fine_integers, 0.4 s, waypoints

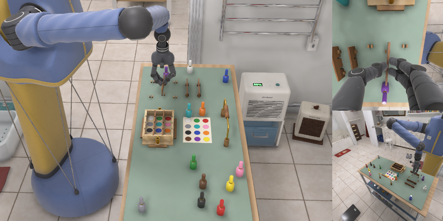R 573 98 86, 1 1 -100, -97 -22 -1, 0, tips 0 -11 176, 15 11 178, -15 11 178. Base. Camera 1114 -1448 1309, -24 71 -66, 95 32 0
57255,9840,8605,-24478,19502,-25,0,0,-1136,17608,1517,1078,17786,-1517,1057,17793,0,0,0

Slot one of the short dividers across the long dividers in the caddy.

59729,1126,10689,-19977,24533,17,0,0,338,16904,1517,-52,17341,-1517,-183,17257,-1,8,0
